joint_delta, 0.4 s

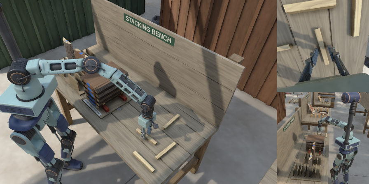R joints -18 83 -39 51 48 59 15, 684 26 27, 0 1 -100, -53 -85 -1, 41. Torso joints 449. Base. Camera 750 -767 1144, -11 72 -69, 99 16 1

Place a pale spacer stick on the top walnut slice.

R496521482490528499494500 B500500500
